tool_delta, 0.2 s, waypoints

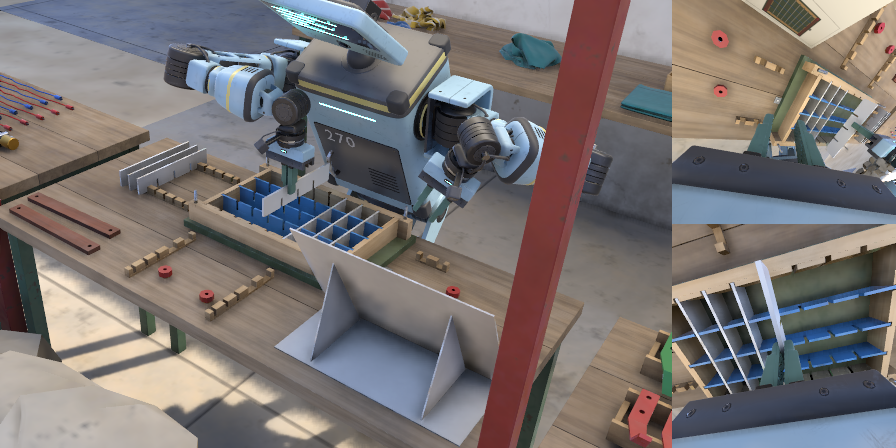R -68 837 1566, 0 100 0, -81 0 58, 4. L 231 752 1335, -35 90 25, -83 -43 35, 30. Base. Camera 960, 3 51 86, 100 -5 0

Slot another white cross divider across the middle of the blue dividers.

R500491516501500499496 L500501500500500500500 B500500500
